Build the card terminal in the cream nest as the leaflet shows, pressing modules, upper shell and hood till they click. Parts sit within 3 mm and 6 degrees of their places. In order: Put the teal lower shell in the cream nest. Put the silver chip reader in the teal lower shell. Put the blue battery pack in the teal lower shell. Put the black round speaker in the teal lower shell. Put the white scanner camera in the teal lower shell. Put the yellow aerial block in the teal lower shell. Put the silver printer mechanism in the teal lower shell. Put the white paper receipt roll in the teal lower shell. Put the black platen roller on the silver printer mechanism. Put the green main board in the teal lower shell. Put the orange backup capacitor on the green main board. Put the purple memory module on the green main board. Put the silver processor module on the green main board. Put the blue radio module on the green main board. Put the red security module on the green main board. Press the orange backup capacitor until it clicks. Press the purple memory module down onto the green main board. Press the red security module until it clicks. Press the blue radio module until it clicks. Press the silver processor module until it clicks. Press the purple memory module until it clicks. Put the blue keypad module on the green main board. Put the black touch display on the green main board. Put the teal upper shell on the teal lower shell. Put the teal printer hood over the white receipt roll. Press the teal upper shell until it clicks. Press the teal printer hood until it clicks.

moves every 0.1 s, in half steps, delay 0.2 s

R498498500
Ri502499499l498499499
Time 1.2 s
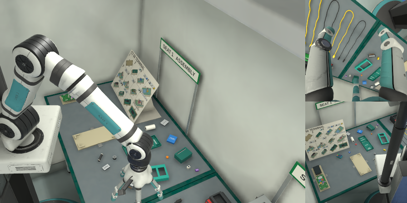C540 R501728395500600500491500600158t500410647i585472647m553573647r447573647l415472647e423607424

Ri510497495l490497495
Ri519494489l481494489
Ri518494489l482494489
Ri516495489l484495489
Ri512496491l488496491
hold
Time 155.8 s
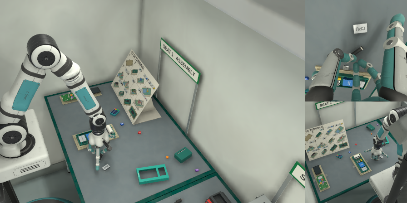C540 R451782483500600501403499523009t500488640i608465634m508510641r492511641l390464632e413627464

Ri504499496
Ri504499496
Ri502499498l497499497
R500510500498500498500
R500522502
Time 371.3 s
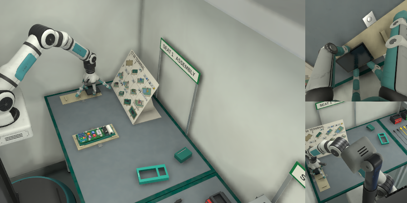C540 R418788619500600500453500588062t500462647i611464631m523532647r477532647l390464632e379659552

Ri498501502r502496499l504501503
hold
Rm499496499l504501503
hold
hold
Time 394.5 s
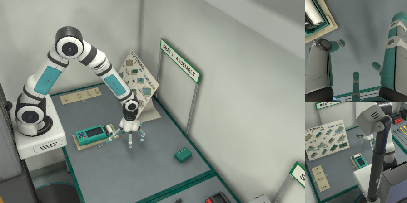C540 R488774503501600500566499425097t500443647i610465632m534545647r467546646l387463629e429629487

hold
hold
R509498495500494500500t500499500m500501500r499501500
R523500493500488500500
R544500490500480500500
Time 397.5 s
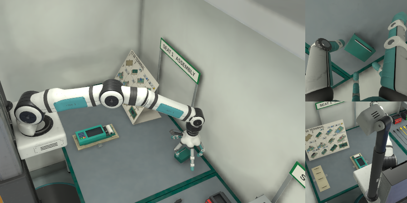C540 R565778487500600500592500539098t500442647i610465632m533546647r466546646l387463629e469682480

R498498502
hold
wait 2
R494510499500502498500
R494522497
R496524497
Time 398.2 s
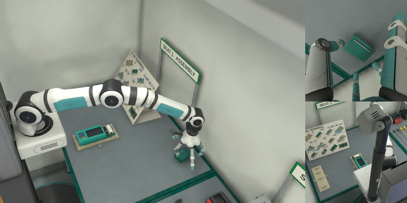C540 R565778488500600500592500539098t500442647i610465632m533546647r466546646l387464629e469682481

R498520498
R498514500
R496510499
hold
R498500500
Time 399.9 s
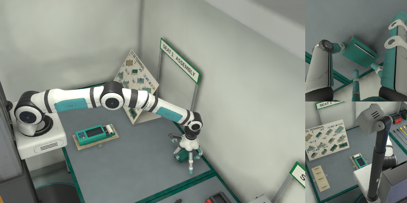C540 R565785487500600500593499538082t500450647i611464631m530541647r472538647l387463629e469685480

Ri493502506m496491499l506502505
Rt500508499i494502505m496490499r501498500l506502505
Rl506502504
Ri497501502l506502504
Rl507502504
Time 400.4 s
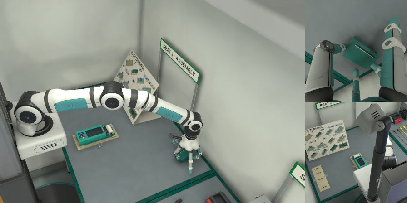C540 R565785487500600500593499538077t500453647i603466638m529542647r475534646l396466636e469685480

Rl507502504
Rm496489498l507502504
Rl507502504
R498494500
R496486499
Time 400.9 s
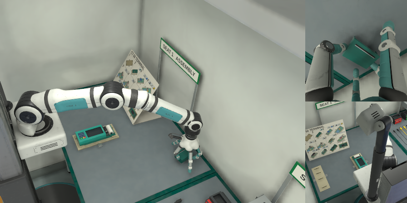C540 R565785487500600500593499538076t500453647i597468642m529542647r476533646l407470643e469685480

R492476503
R474466511500492500500
R453462520500482500500
R430466529500474500500
R414474537500468500500
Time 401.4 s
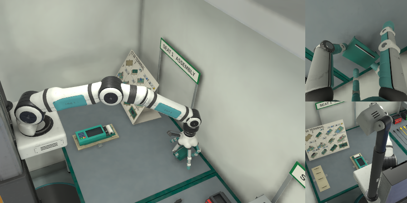C540 R561780489500600500591499542076t500453647i597468642m529542647r476533646l410471645e468679481

R408482540500466500500
R408488538500466502500
R408490538500466502500
R408490538500466502500
R408490538500466502500
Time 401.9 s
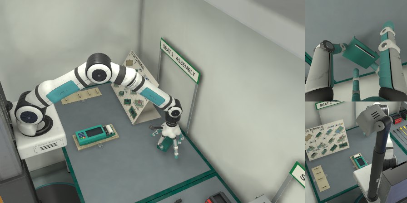C540 R540775498501600500576499565076t500453647i597468642m529542647r476533646l410471645e456655485

R408490538502466502500
R408490538502466502500
R408490538500466500500
R408490538500466500500
R408488538500466502500
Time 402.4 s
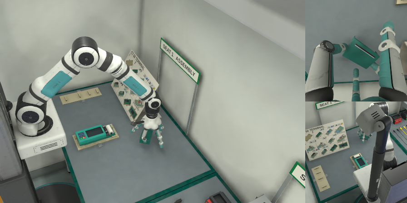C540 R512772509500600501548499588076t500453647i597468642m529542647r476533646l410471645e443640490

R410490537500466502500
R410490537500466500500
R410490537500466500500
R410490539502466502500
R410492537502468502500
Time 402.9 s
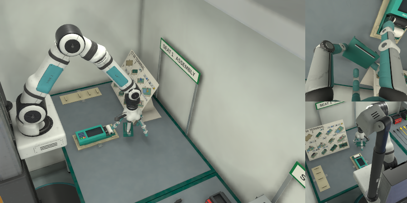C540 R487770520501600500517500599076t500453647i597468642m529542647r476533646l410471645e428630493

R415494533500468502500
R428500529500472502500
R443504523502478500500
R462508515502486500500
R479510507500494500500
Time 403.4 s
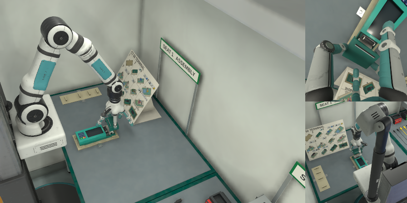C540 R466769529500600500490500599076t500453647i597468642m529542647r476533646l410471645e416624496

R492508501500498502500
hold
hold
hold
hold
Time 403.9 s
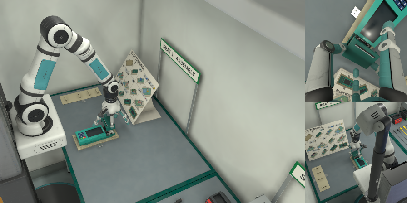C540 R461771531500600500483500599076t500453647i597468642m529542647r476533646l410471645e415624498

hold
hold
R501498496
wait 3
R499500496500498498500
R499504494
R499504494
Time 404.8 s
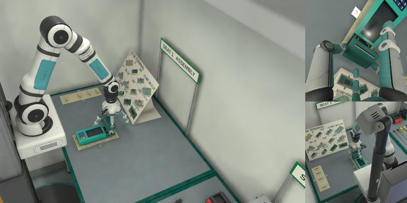C540 R461771531500600500483500599076t500453647i597468642m529542647r476533646l410471645e415624497

R499504494502500500500
R499504496
R500504498
R500506498
R498512498
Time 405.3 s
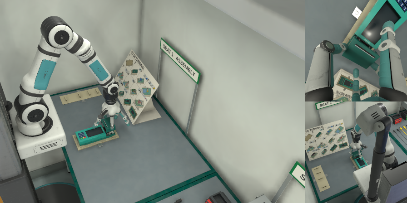C540 R461773530500600501482499598076t500453647i597468642m529542647r476533646l410471645e415625498

R499514496
R499512496
R498512498
R496512497
R497512496
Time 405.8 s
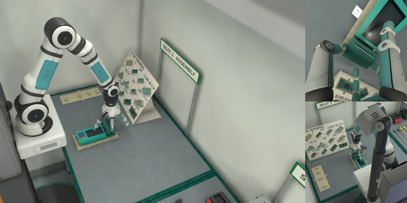C540 R461776530500600501482499598076t500453647i597468642m529542647r476533646l410471645e418626499

R497512496
R498510498
R498506498
hold
hold
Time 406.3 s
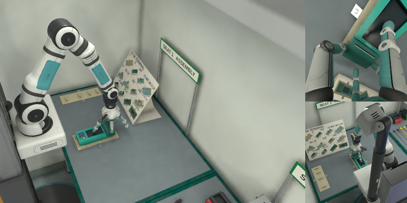C540 R461780530500600501482499598076t500453647i597468642m529542647r476533646l410471645e420628501

R500498498
hold
Rt500505499i502499499m497492499
Rt500502500i501500500m499497500
Rt500499500m500501500
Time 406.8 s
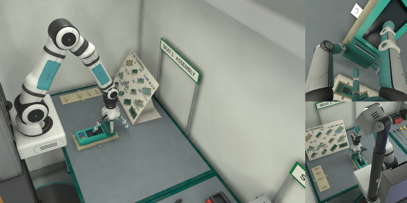C540 R461780530500600501482499598076t500453647i597468642m529542647r476533646l410471645e421628501

Rr499501500
Rt500499500m501501500
Rt500499500r499502500
Rt500497500m502502500r498503500l498500499
Rm502502500r498503500
Ri505498497r497504500l495498497
Ri506498496m501500500r496505501l487496492
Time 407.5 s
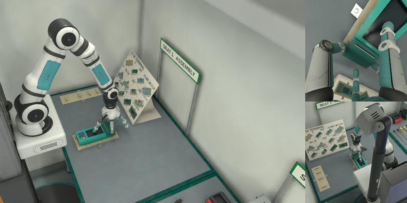C540 R461780530500600501482499598083t500450647i596469643m531544647r474536646l410471645e421628501

Ri509497493m500498500l485495491
Ri512496490r498503501l485495490
R498496498m499497500l490496492
R498490498i509497492l494498495
R498482498l496499496
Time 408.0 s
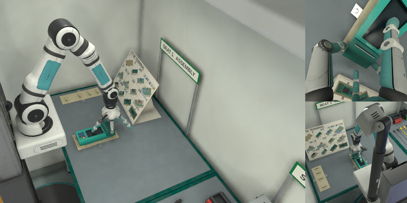C540 R461780530500600501482499598088t500449647i603467638m532544647r470541647l394466635e421628501

R498472498498498500500i506498495
R496462497496498499500
R490460501494496499500
R486466502492494499500i504499496
R488478500492494499500
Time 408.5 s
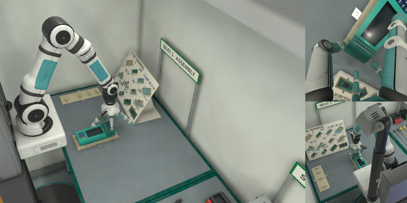C540 R460773530501600499481501598087t500449647i610464632m531542647r470541647l388464629e416625499

R492488501494496497500
R496494499i503499497
hold
hold
Ri502499498
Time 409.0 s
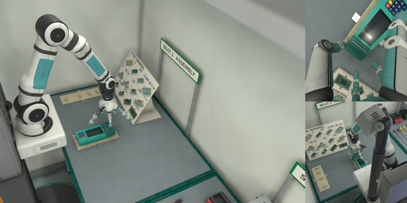C540 R458769531502600493477507597087t500449647i611464631m531542647r470541647l387464629e411623498

Rt500511503i492503507m497497502r502498502l506503506
Rt500533503i465513522m493491506r508492506l536514523
Rt500554496i438524526m487483508r512487508l566526527
Rt500564481i431526518m486482506r516482505l574530519
Rt500545481i451519506m490487502r511488503
Ri479508500m494493500l527511500
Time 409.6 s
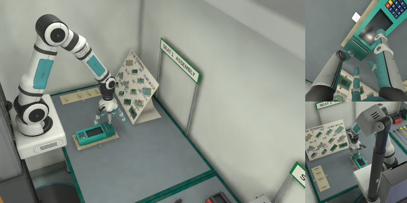C540 R458769531502600494477507597045t500490649i569480655m524533655r477534654l430481654e411623498

Rt500504497i492503499m496495499r503496500l511504499
Rt500496503i486504495m496494497r503495496l511502496
Rt500492506i491501485m496493485r503493485l514501485
Rt500483511i492499466m498497467r500496467l511498467
Rt500481511i506494458m504504459r497500460l498494459
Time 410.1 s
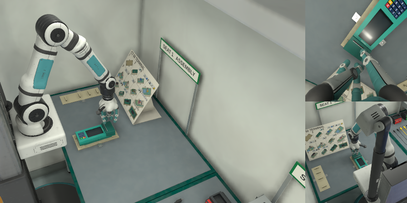C540 R458769531502600494477507597029t500520635i522497655m513519654r488521654l474498654e411623498

Ri510494471m504507468r497505470l492494470
Rt500490506i509496486
Rt500497501i505498497m502504497r498504493l495498497
Rt500499500i503499497m501502498r498503497l497499497
Ri502500497r499502497 B499500500
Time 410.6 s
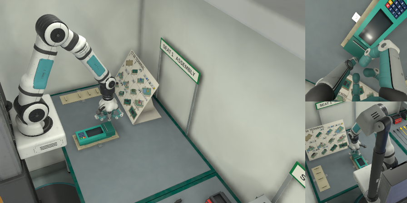C540 R458769531502600494477507597017t500501646i523492612m515520610r486519612l478493611e411623498

Rr499501499 B491496500
B478489500
R497496492500500500500 B465482500
B459479500
B460479500
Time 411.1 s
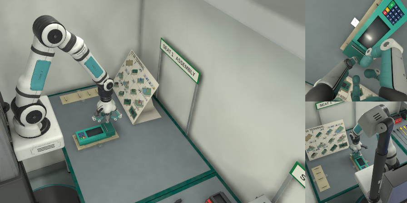C540 R454769526502600493477507597020t500500646i526492608m516522608r484522608l475492609e408623494

B468484500
B482491500
hold
hold
R502500502
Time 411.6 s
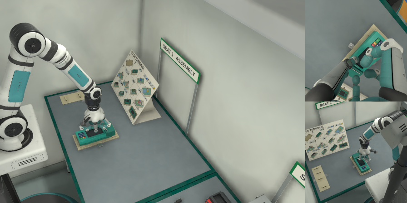C540 R443769509502600494477507597020t500500646i526492608m516522608r484522608l475492608e397623477

hold
hold
hold
hold
hold
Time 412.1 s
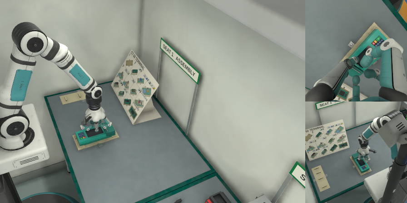C540 R443769510502600493477507597020t500500646i526492608m516522608r484522608l475492608e397623477

R494500499496498499500
R488500500492494497500
R477502503486490496500
R469504506480488495500
R465506507475486493500
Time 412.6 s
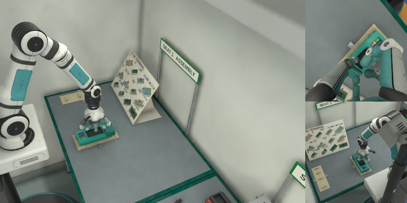C540 R442769511504599489474512596020t500500646i526492608m516522608r484522608l475492609e396623478

R461508507473482492500
R461508507475482491500
R463510507477484491500
R467512506479486491500
R475512505483490492500
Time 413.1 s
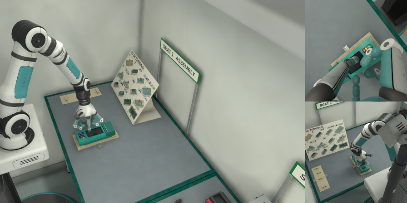C540 R432771512515593468463535586020t500500646i526492608m516522608r484522608l475492609e393625488

R484514502491494495500
R490514499496496497500
R494508497498498500500
hold
hold
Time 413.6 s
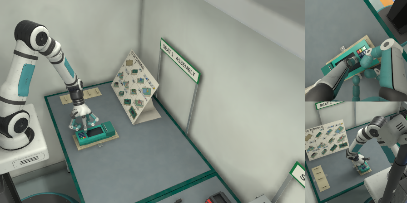C540 R427775513522588459459547578020t500500646i526492608m516522608r484522608l475492609e391629497

hold
R500510500
R500520500
R500520500
R500516498
R501516496
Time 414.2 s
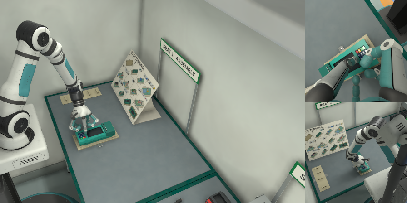C540 R427778514522588459459547578020t500500646i526492608m516522608r484522608l475492608e392631499

R501518494
R501524492
R503532490
R503534490
R503536490t500500501
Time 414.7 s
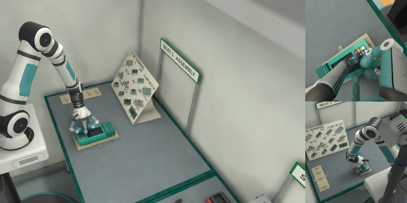C540 R427780514523588458459548578020t500500646i526492608m516522608r484522608l475492609e393633502

hold
R503534490
R501524492t500499501
R501510494
R501496494t500499501
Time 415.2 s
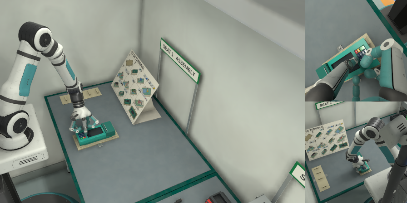C540 R427780514523588458459548578020t500501647i526492608m516522608r484522608l475492608e393633502

R503484494t500498501
R508472499t500500499
R519468507t500499500
R542478522t500501499
R562492532
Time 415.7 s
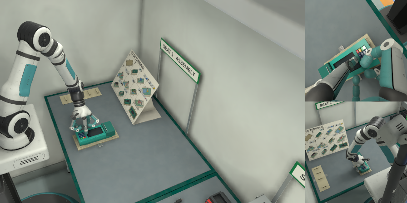C540 R428777514522588458459547578021t500499648i526492608m516522608r484522608l475492608e392631499

R574498536
R576498536
R572500536
R564502533
R547506522
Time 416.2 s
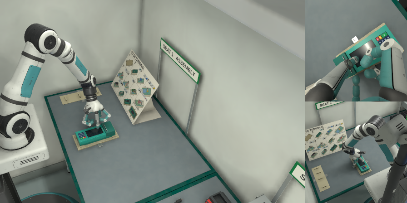C540 R445774523522588458458547578020t500500647i526492608m516522608r484522608l475492608e399635501

R527512512
R511514506
R502516500
R501516496
R501518494
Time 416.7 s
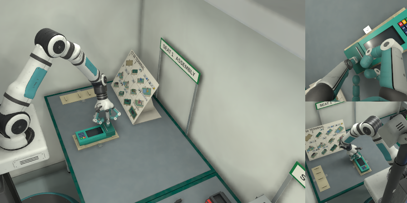C540 R456777529522588458458547578020t500500647i526492608m516522608r484522608l475492609e405641505

R501526492
R501532492
R501534490
R501536490
hold
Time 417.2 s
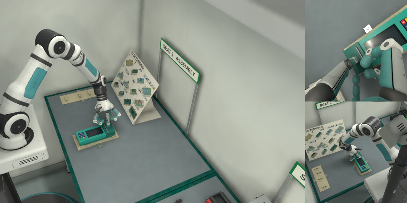C540 R456778529523588458459548578020t500500647i526492608m516522608r484522608l475492609e406642506

R501534490
R501524490
R501510494
R499492494
R499472496
